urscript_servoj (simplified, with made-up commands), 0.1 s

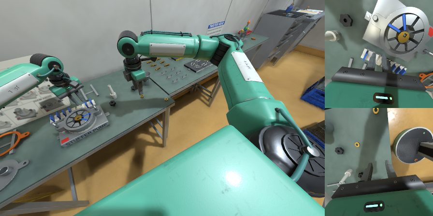R joints 97 36 -87 107 97 -95 -28, 547 -131 161, 1 0 -100, -99 -14 0, 38. L joints 89 30 -86 81 -91 93 -103, 681 163 98, 0 0 -100, -45 89 0, 18. Torso joints 573. Base. Camera 124 -37 520, 56 -31 -77, -48 -88 0
right: servoj([1.6921, 0.6350, -1.5149, 1.8624, 1.6917, -1.6645, -0.4802])
right: rq_move(167)
left: servoj([1.5529, 0.5310, -1.5016, 1.4113, -1.5969, 1.6207, -1.7940])
left: rq_move(213)
set_torso([0.573])
set_base([0.000, 0.000, 0.0000])

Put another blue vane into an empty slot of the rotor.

left: servoj([1.5490, 0.4644, -1.5111, 1.2562, -1.6129, 1.6082, -2.0398])
